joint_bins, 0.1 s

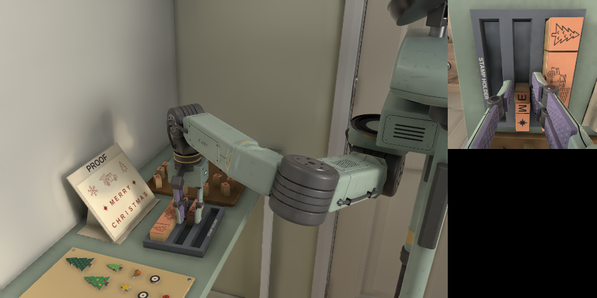R joints -82 106 83 117 73 89 -134, 621 159 41, 0 0 -100, 99 16 0, 28. Torso joints 584. Base. Camera 170 936 633, 38 -82 -42, -91 -42 0

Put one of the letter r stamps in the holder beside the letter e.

128 129 127 127 126 129 128 76 128 128 128 128
